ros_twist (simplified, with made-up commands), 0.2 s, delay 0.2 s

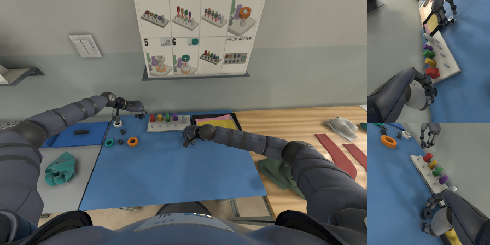R 491 -32 25, 0 0 -100, 83 56 0, 42, tips 15 19 124, 24 75 126, 6 75 125, -10 40 66, -21 39 59. L 640 276 67, 22 7 -97, -32 95 0, 11, tips 15 -32 124, 24 -59 125, 7 -57 125, -10 -43 56, -22 -42 51. Base. Head 0 52. Camera 125 0 658, 62 0 -79, 0 -100 0

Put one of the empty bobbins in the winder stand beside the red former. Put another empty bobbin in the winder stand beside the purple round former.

right_twist: {linear: {x: 0.000, y: 0.000, z: 0.000}, angular: {x: 0.00, y: 0.00, z: 0.00}}
right_gripper: {position: 0.042}
right_thumb: {thumb_x: 0.000, thumb_y: 0.000, thumb_z: 0.000}
right_index: {index_x: 0.000, index_y: 0.000, index_z: 0.000}
right_middle: {middle_x: 0.000, middle_y: 0.000, middle_z: 0.000}
right_ring: {ring_x: 0.000, ring_y: 0.000, ring_z: 0.000}
right_little: {little_x: 0.000, little_y: 0.000, little_z: 0.000}
left_twist: {linear: {x: -0.052, y: -0.056, z: 0.017}, angular: {x: -0.13, y: 0.05, z: 0.47}}
left_gripper: {position: 0.000}
left_thumb: {thumb_x: 0.000, thumb_y: 0.000, thumb_z: 0.000}
left_index: {index_x: 0.000, index_y: 0.000, index_z: 0.000}
left_middle: {middle_x: 0.000, middle_y: 0.000, middle_z: 0.000}
left_ring: {ring_x: 0.000, ring_y: 0.000, ring_z: 0.000}
left_little: {little_x: 0.000, little_y: 0.000, little_z: 0.000}
cmd_vel: {linear: {x: 0.000, y: 0.000}, angular: {z: 0.00}}
head: {pan: 0.00, tilt: 0.00}
